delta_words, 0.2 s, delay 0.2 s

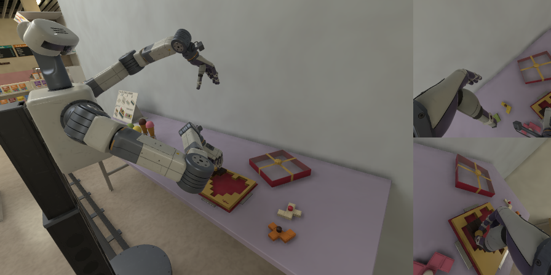R -15 549 803, 0 100 0, 97 0 -26, 5, tips 15 33 124, 16 60 125, 7 45 63, -10 43 56, -22 42 51. L -12 178 955, 0 100 0, -78 0 -63, 96, tips 15 12 123, 21 -106 124, 4 -106 125, -13 -107 122, -28 -104 102. Base. Camera 622, -5 43 90, 99 11 0

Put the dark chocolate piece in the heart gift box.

R left 2 down 20 away 2 cw 1 close 5t501512497i501489496m500500500r500500500l500500500 L right 0t500500500 B500500500
